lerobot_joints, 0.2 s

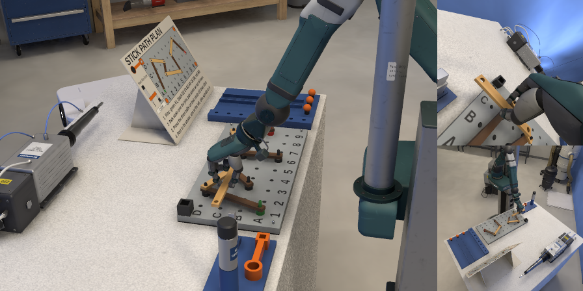R joints -81 34 120 -12 -11, 131 517 997, 12 0 -99, 0 100 0, 5, tips 16 33 124, 15 61 126, 7 45 63. Torso joints 768. Base. Camera -1035 204 1774, 84 24 -49, 25 -97 -4
{"j1.pos": -81.2, "j2.pos": 34.5, "j3.pos": 120.2, "j4.pos": -12.1, "j5.pos": -11.2, "grip.pos": 5, "thumb_x.pos": 16.0, "thumb_y.pos": 32.9, "thumb_z.pos": 124.0, "index_x.pos": 15.4, "index_y.pos": 61.1, "index_z.pos": 125.6, "middle_x.pos": 6.8, "middle_y.pos": 44.6, "middle_z.pos": 63.1, "t1.pos": 768.5, "forward.pos": 0.0, "left.pos": 0.0, "turn_left.pos": 0.0}

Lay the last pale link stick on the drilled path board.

{"j1.pos": -80.1, "j2.pos": 34.3, "j3.pos": 120.7, "j4.pos": -12.4, "j5.pos": -11.2, "grip.pos": 0, "thumb_x.pos": 16.0, "thumb_y.pos": 41.9, "thumb_z.pos": 121.0, "index_x.pos": 16.6, "index_y.pos": 51.3, "index_z.pos": 122.8, "middle_x.pos": 6.7, "middle_y.pos": 44.2, "middle_z.pos": 63.3, "t1.pos": 768.5, "forward.pos": -0.2, "left.pos": 0.0, "turn_left.pos": 0.0}
